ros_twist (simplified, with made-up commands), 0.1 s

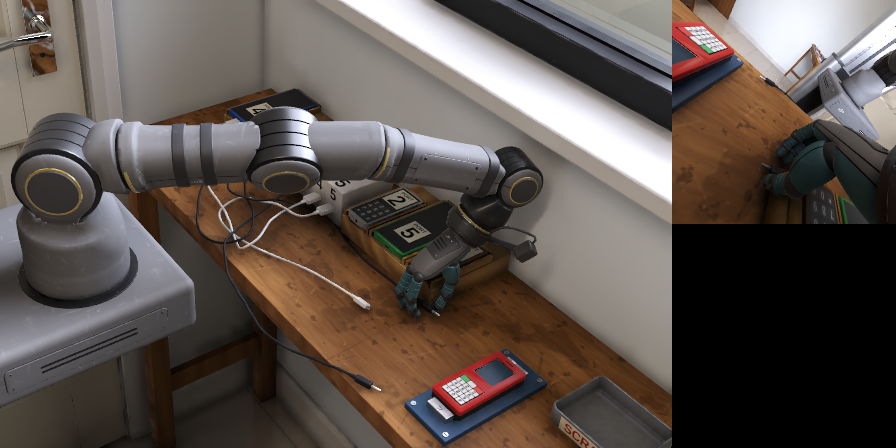R 455 -241 812, 1 2 -100, -96 27 0, 26, tips 13 20 104, 18 58 105, 4 58 105. Base. Camera -267 -941 1689, 50 63 -60, 81 -59 5

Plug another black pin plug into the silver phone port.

twist: {linear: {x: -0.022, y: -0.003, z: 0.000}, angular: {x: 0.00, y: 0.00, z: 0.00}}
gripper: {position: 0.025}
thumb: {thumb_x: 0.000, thumb_y: 0.000, thumb_z: 0.000}
index: {index_x: 0.000, index_y: 0.005, index_z: 0.009}
middle: {middle_x: 0.000, middle_y: 0.000, middle_z: 0.000}
cmd_vel: {linear: {x: 0.000, y: 0.000}, angular: {z: 0.00}}
